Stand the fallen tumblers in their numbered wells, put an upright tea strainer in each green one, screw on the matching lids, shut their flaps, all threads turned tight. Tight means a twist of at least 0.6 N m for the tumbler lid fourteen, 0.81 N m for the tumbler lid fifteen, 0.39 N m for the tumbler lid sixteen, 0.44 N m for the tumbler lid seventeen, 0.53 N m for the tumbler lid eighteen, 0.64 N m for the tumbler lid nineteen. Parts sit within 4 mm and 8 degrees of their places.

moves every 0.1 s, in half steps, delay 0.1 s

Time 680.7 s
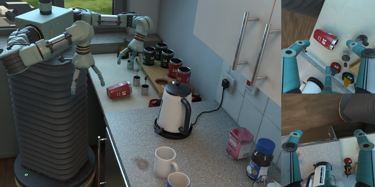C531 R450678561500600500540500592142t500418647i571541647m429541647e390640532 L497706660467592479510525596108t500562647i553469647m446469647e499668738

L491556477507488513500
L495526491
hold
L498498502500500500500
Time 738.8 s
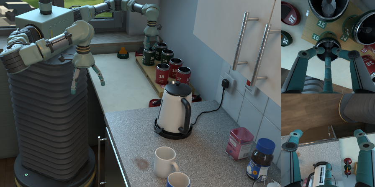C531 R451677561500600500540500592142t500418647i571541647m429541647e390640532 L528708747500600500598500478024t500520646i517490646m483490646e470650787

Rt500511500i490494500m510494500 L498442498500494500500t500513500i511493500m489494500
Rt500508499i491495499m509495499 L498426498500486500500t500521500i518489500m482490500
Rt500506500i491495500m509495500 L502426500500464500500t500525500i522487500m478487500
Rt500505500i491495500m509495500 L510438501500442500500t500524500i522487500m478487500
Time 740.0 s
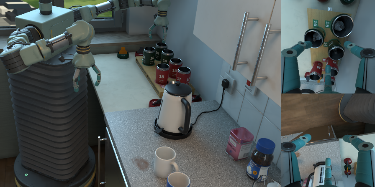C531 R451677561500600500539500592096t500442647i547528647m453528647e390640532 L546691750500600499544501590095t500556647i548472646m452472646e482644774

L541516507502388500500
L526530505502402498500
L510536503502428498500
L502530502500452498500
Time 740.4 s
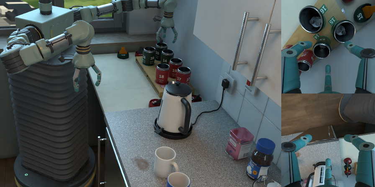C531 R451678561500600500540500592096t500443647i548528647m452528647e390640532 L554695751500600500478500598095t500556647i548472646m452472646e486647769

L498516502500476500500
hold
L496498498500498500500
hold
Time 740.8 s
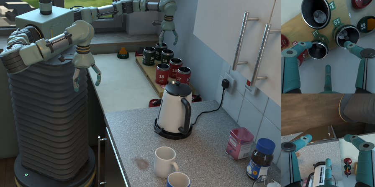C531 R450677561500600500540500592096t500443647i548528647m452528647e390640532 L554699751500600500463500593095t500556647i548472646m452472646e486648769

hold
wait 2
R496496500
R494496499
hold
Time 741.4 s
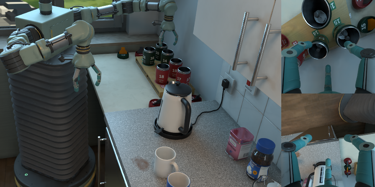C531 R450677561500600500540500592096t500443647i548528647m452528647e389640532 L554699751500600500463500593095t500556647i548472646m452472646e486648769

hold
hold
B501499499
B507493490
B518483475
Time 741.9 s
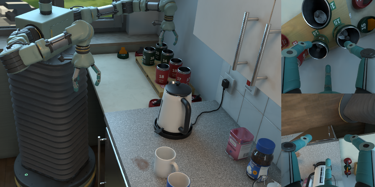C531 R450677561500600500540500592096t500443647i548528647m452528647e389640531 L555699751500600500463500593095t500556647i548472646m452472646e488648767

B529473460
B534467452
B534466452
B528473462
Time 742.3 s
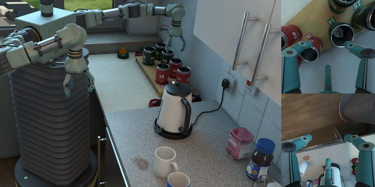C531 R443678537500600500550500587096t500443647i548528647m452528647e377640514 L569699714500600500475500597095t500556647i548472646m452472646e505648735

B516485478
B508493489
B512492485
B524484471
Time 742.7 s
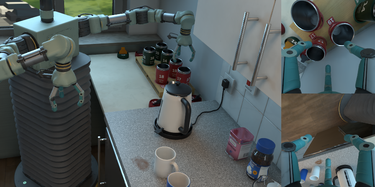C531 R437677525500600500556500583096t500443647i548528647m452528647e372639507 L574698694500600500481500598095t500556647i548472646m452472646e511648723

B535477459
B539473455
B537474458
B529480468
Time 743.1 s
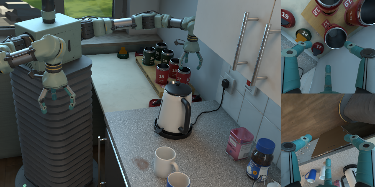C531 R430678504500600501565500576096t500443647i548528647m452528647e361640494 L585699655499600501492499600095t500556647i548472646m452472646e526648688

B515490483
hold
hold
hold
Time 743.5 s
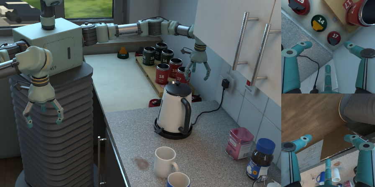C531 R424677497500600500568500573096t500443647i548528647m452528647e358639490 L586698641500600500496500600095t500556647i548472646m452472646e528648683

hold
hold
hold
hold
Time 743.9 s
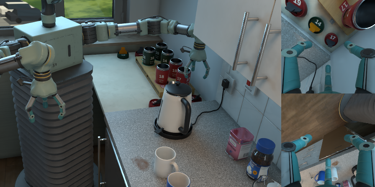C531 R426678497500600500568500573096t500443647i548528647m452528647e358640490 L587699641500600500497500600095t500556647i548472646m452472646e529648680

hold
hold
hold
hold
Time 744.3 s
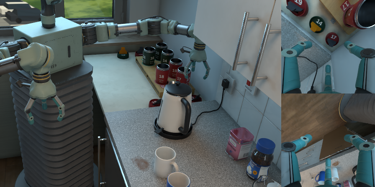C531 R425677498500600500568500573096t500443647i548528647m452528647e358640490 L587698642500600500496500600095t500556647i548472646m452472646e528648681

L517510506
L534528516
L536562520
R496496504 L523592513
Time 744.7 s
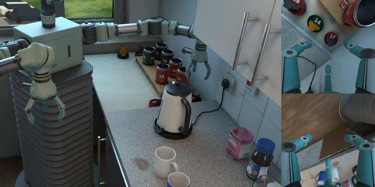C531 R425677497500600500568500573096t500443647i548528647m452528647e358640490 L591702643500600500496500600095t500556647i548472646m452472646e530650677

L509602509500498498500
L503594506
L502566504
L500542502
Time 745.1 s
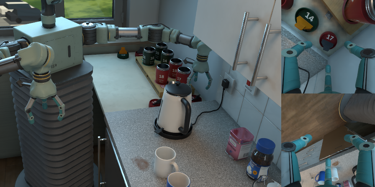C531 R425677497500600500568500573096t500443647i548528647m452528647e358640490 L593720645500600500495500600095t500556647i548472646m452472646e530659676

L498518500
hold
hold
hold
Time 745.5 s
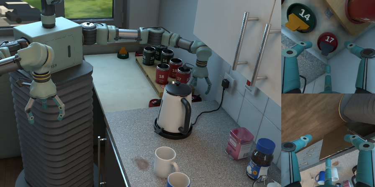C531 R425677497500600500568500573096t500443647i548528647m452528647e358639490 L594724645500600500495500600095t500556647i548472646m452472646e530661676

L498508498
L496524496
L496548496
L496564498
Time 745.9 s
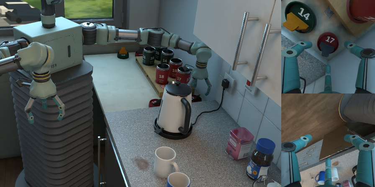C531 R425677497500600500568500573096t500443647i548528647m452528647e358639490 L594728644500600500495500600095t500556647i548472646m452472646e530663675

L498562500
L496550500t500495500i496503500m504502500
L496534500t500494500m504503500
L496526500i495503500m504503500
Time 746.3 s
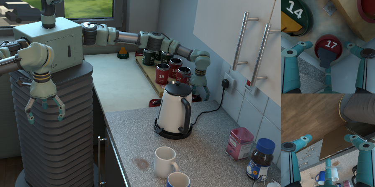C531 R425677497500600500568500573096t500443647i548528647m452528647e358640490 L594738644500600500495500600089t500552647i546474646m454473646e530668673

L496516500t500496500i495503500m504503500
L496510502t500501500i495503500m505502500
Li500500501m505502500
Lm504502500
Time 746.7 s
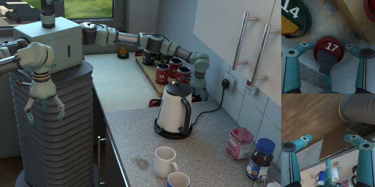C531 R425677497500600500568500573096t500443647i548528647m452528647e358639490 L594741644500600501495499600083t500552647i543475646m459476646e530670672

Li501500500m504503500
Li499501500m501501500
Lt500487499i484509497m514508497
Lt500475496i470517492m527516491
L496484502t500467492i461523485m537521484
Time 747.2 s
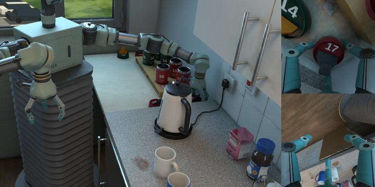C531 R425677497500600500568500573096t500443647i548528647m452528647e358640490 L594741644500600500495500600080t500551647i542475647m462478646e530670672

L496468502
L492436503500496500500
L483412506500492500500
L464384512500476500500
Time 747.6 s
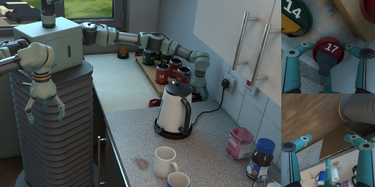C531 R425677497500600500568500573096t500443647i548528647m452528647e358639490 L594735644500600500494500600078t500550646i542475646m463478646e530665676

L445368520500456500500
L430358528500430500500
L425362536498410500500
L425386558498398502500
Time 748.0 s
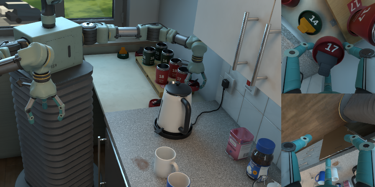C531 R425677497500600500568500573096t500443647i548528647m452528647e358639490 L584712648501600500465500594078t500550646i542475646m463478646e526655691

L430418585500394502500
L459456614500400502500
L489480630500410502500
L515494618500432502500
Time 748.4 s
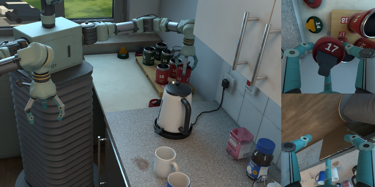C531 R425677497500600500568500573096t500443647i548528647m452528647e358640490 L574699664501600500416501555078t500550646i542475646m463478646e518654707

L524498589500454502500
L520498551
hold
hold
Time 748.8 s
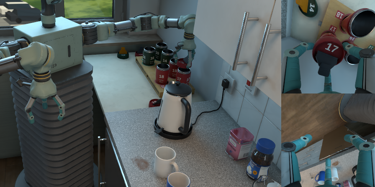C531 R425677498500600500568500573096t500443647i548528647m452528647e358640490 L578699679499600499405500530078t500550646i542475646m463478646e516654710

L496494500502500498500
hold
hold
L498506500
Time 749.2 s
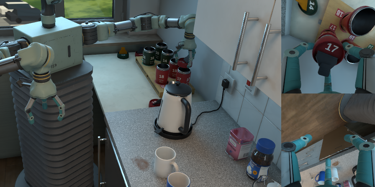C531 R425677497500600500568500573096t500443647i548528647m452528647e358640490 L578699679500600500405500530078t500550646i542475646m463478646e516654710

L498514498
L498526498
L498530498i462524486m534522485
L496532500
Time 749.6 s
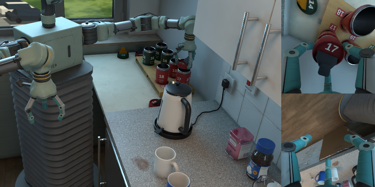C531 R425677497500600500568500573096t500443647i548528647m452528647e358640490 L579702679500600500405500530078t500550646i542475646m463478646e516655710

L496528500
L496524502
L498520500498502500500
L496520500498510500500
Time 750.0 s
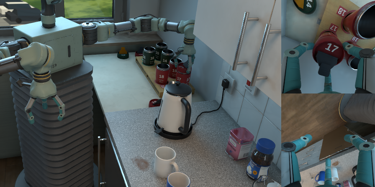C531 R425677498500600500568500573096t500443647i548528647m452528647e358639490 L579708679500600500405500530078t500550646i542475646m463478646e516656711

L496522500500524500500
L498522500500554500500
L500522500502584500500i463523486m536521485
L500522500502610500500
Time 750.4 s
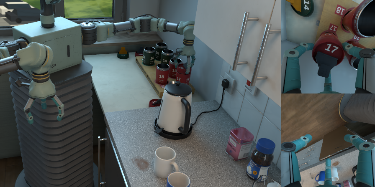C531 R424677497500600500568500573096t500443647i548528647m452528647e358640490 L578708678501600499413501549078t500549646i541474646m462478646e516657710

L500522498502624500500
L498522500500630502500
L498520500500634502500
L496520500500634502500
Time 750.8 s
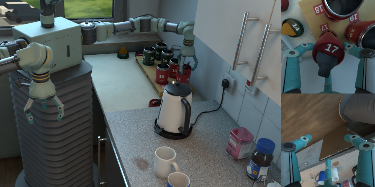C531 R424677497500600500568500573096t500443647i548528647m452528647e359640490 L578709677501600500469501595078t500549646i541474646m462478646e516656710

L496520500502634500500
L494520501502632500500
Re500500500 L494520501500632502500e498494502
L494520503500634502500
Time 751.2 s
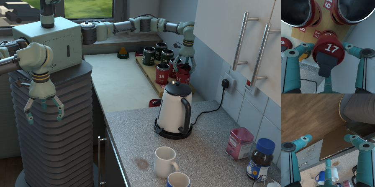C531 R425677497500600500568500573096t500443647i548528647m452528647e359640490 L578709677501600500548499588078t500550646i541474646m462478646e516656710

L494520503500634502500
L493522505502634500500
L493522505502632502500
L493524507502632502500
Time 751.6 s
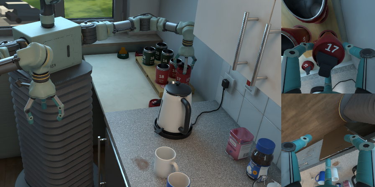C531 R425677497500600500568500573096t500443647i548528647m452528647e358639490 L577709677501600500597499526078t500550646i541475646m463478646e515655711

L493524507502632502500
L493524509500634502500
L495526509502634502500
L495526509502634502500
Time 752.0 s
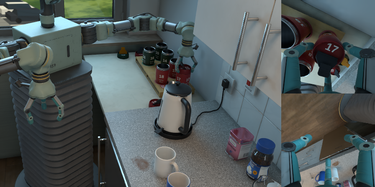C531 R424677497500600500568500573096t500443647i548528647m452528647e358639490 L576709677501600499585499448078t500550646i542475646m464478645e515655712

L495526509502632502500
L497526510502630502500
L497526510502622502500
L497526508502598502500
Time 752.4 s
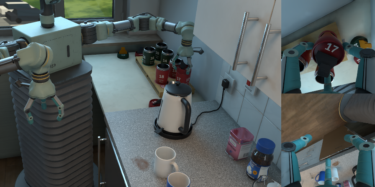C531 R424677497500600500568500573096t500443647i548528647m452528647e359639490 L576709678502600499522499402078t500549646i543475646m465477645e514655713

L497524508502568504500
L497516508504538502500
L497506508t500477496i470518492m527516491
L497498508t500492499i489506499m510506498
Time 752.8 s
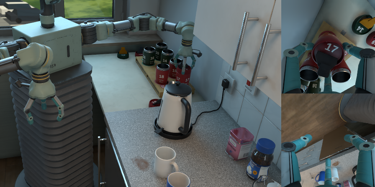C531 R425677497500600500568500573096t500443647i548528647m452528647e358639490 L576709678501600499483499401078t500549646i542475646m464478645e514655713

L497492508502502502500t500501500i500499500m500500501
Lt500501500i502498500m499499500
Lt500502500i502498500m498499500
L496494500t500503500i503498500m498498500
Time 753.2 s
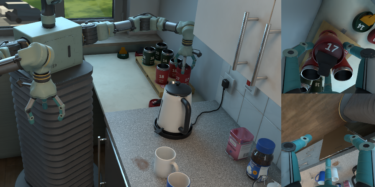C531 R425677497500600500568500573096t500443647i548528647m452528647e358639490 L577709679500600500482500402083t500552646i545474646m462476646e514655713

Lt500507500i506497500m489494500
Lt500507501i504498501m490495501
Lt500502501
hold
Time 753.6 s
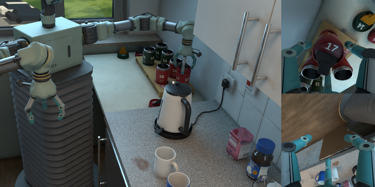C531 R425677497500600500568500573096t500443647i548528647m452528647e358639490 L576709679500600500482500402098t500559646i549471646m453472646e514655713

L496492500
L494480499m499500500
L492460499t500498500i499501500m500501500
L490438499
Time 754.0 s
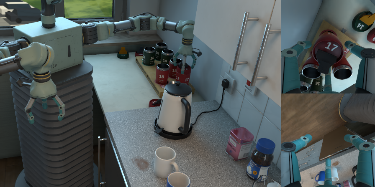C531 R425677497500600500568500573096t500443647i548528647m452528647e358639490 L576706679500600500482500402098t500557647i549471647m451471647e514654713

L489422493500498500500t500499500
L486412482500494500500e506468485
L481416454500482500500
L473424416500464500500
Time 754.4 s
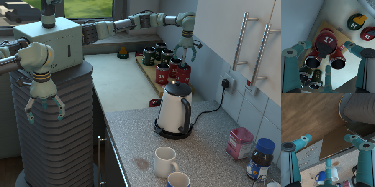C531 R425677498500600500568500573096t500443647i548528647m452528647e358639490 L574692676500600500486500401096t500556647i549472647m451472647e515650711

L469448384500442500500
L465474367500422500500
L468514374500408500500
L474556396500402500500
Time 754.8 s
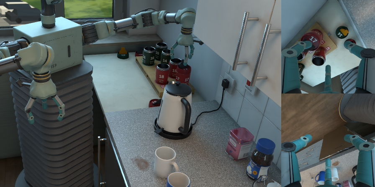C531 R425677497500600500568500573096t500443647i548528647m452528647e358639490 L569686654500600500528500404096t500556647i549472647m451472647e520646702

L479596421500398500500
L483624440498396500500
L484634450498396500500
L487628458498404500500
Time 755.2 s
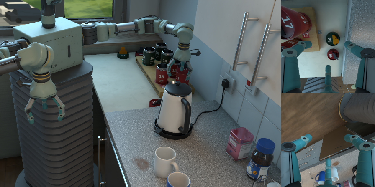C531 R425677497500600500568500573096t500443647i548528647m452528647e358639490 L566707641500600501579501439096t500556647i549472647m451472647e524656697

L488606464498420500500
L491576475498442500500
L494546485498464500500
L497520494500482498500
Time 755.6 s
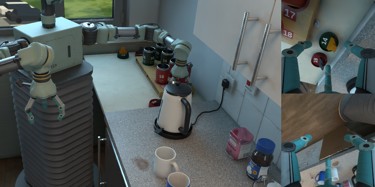C531 R425677497500600500568500573096t500443647i548528647m452528647e358639490 L565723636499600500597501475096t500556647i549472647m451472647e525663694

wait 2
L498496502500500500500
hold
L498502502
L498514500
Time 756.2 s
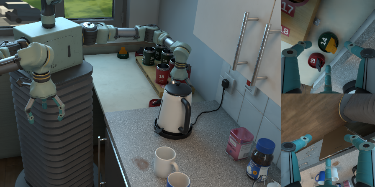C531 R425677497500600500568500573096t500443647i548528647m452528647e358639490 L565724636500600500598500478096t500556647i549472647m451472647e525664694

L498532500
L498552500
L498564500
L496560500
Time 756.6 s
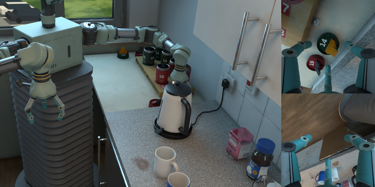C531 R425677497500600500568500573096t500443647i548528647m452528647e358639490 L565731636500600500598500478096t500556647i549472647m451472647e524667693

L496546500t500496500i496502500m504502500
L498532500
L498524502i496502500m504502500
L498514502t500498500i496502500m504503500
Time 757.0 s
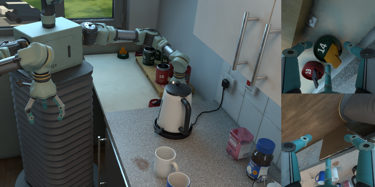C531 R425677497500600500568500573096t500443647i548528647m452528647e358639490 L565739635500600500598500478090t500553647i546473647m454473647e524671692

L498508502t500497500i496503500m504503500
Lt500496500i501500500m504503500
Lt500501500i501500500m504502500
Lt500501500m504502500
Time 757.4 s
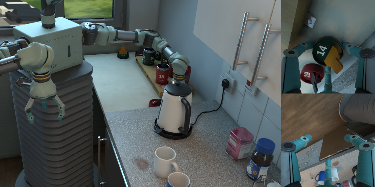C531 R425677497500600500568500573096t500443647i548528647m452528647e358639490 L565741636500600500598500478084t500551647i545473647m459476647e524671692

Lm505502500
Lm505502500
Lt500496500i495503500m505503499
Lt500483498i479512497m519511495
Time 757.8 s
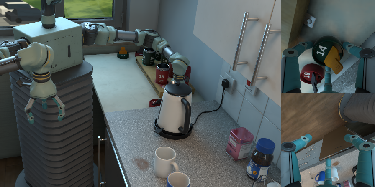C531 R425677497500600500568500573096t500443647i548528647m452528647e358639490 L565741635500600500598500478083t500552647i546474647m462478647e524671692

Lt500472494i465520490m532518487
Lt500468492i461522486m537521483
hold
Lm535521484
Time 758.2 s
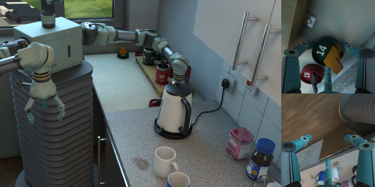C531 R425677497500600500568500573096t500443647i548528647m452528647e358639490 L565741636500600500598500478078t500549646i543475647m464479646e524671692

L498492500i462523486
L498482500
L498464500
L498440502500496500500
L500418502500488500500
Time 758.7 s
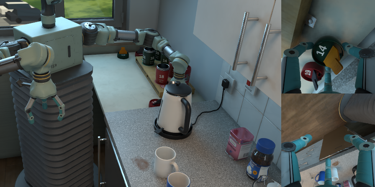C531 R425677497500600500568500573096t500443647i548528647m452528647e358639490 L565736636500600500598500479078t500549646i544475647m464479646e524669693

L501402506500472500500
L505396507500452500500
L507392509500428500500
L509390511500408500500
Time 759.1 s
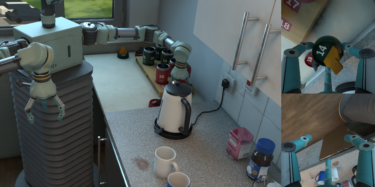C531 R425677497500600500568500573096t500443647i548528647m452528647e358639490 L566719637500600500600500505078t500549646i544475647m464479646e525663694

L509390511500394500500
L509392513500388500500
L507392511500386500500
L507392511500386500500e506450481
